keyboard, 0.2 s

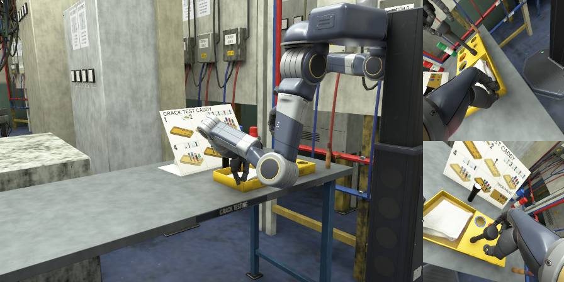R 257 234 1310, 0 100 0, -51 0 86, 35, tips 16 13 124, 15 81 126, 7 44 71, -10 40 62, -21 39 57. L 94 382 1168, 0 100 -1, -81 0 -58, 0, tips 15 -40 124, 24 -53 126, 7 -53 125, -10 -43 56, -22 -42 51. Base. Camera 420, 0 20 98, 100 2 0

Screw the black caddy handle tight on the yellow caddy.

R> a1 x1 middle 0 0 1 ring 0 0 1 little 0 0 1
